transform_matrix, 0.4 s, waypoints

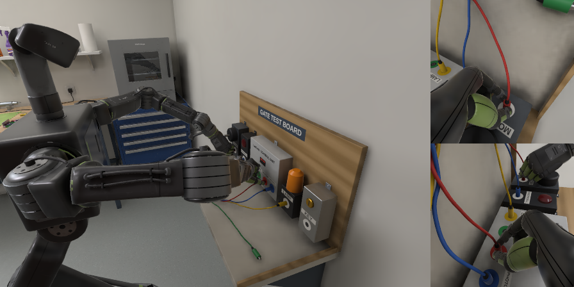R 636 -26 72, 77 -2 -64, 3 100 -1, 1, tips 15 35 124, 17 58 126, 7 45 63, -10 43 56, -22 42 51. L 636 265 70, 79 38 -49, 3 76 65, 1, tips 16 -36 124, 17 -58 126, 7 -45 63, -10 -43 56, -22 -42 51. Base. Camera 250 -684 585, 28 86 -42, 94 -32 -4
right matrix: -0.640 0.027 0.768 0.636 0.012 1.000 -0.025 -0.026 -0.768 -0.006 -0.640 0.072; gripper: 0.001; thumb: 0.015 0.035 0.124; index: 0.017 0.058 0.126; middle: 0.007 0.045 0.063; ring: -0.010 0.043 0.056; little: -0.022 0.042 0.051
left matrix: -0.615 0.034 0.788 0.636 0.525 0.763 0.377 0.265 -0.589 0.645 -0.487 0.070; gripper: 0.001; thumb: 0.016 -0.036 0.124; index: 0.017 -0.058 0.126; middle: 0.007 -0.045 0.063; ring: -0.010 -0.043 0.056; little: -0.022 -0.042 0.051
base: 0.000 0.000 0.000

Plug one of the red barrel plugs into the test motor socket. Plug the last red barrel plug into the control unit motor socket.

right matrix: -0.638 0.026 0.769 0.642 0.012 1.000 -0.024 -0.028 -0.770 -0.006 -0.638 0.073; gripper: 0.000; thumb: 0.017 0.052 0.118; index: 0.019 0.039 0.118; ring: -0.011 0.043 0.055
left matrix: -0.618 0.037 0.785 0.633 0.525 0.763 0.377 0.265 -0.585 0.645 -0.491 0.071; gripper: 0.002; thumb: 0.016 -0.034 0.124; index: 0.017 -0.061 0.126; little: -0.021 -0.041 0.052
base: -0.001 0.000 0.000
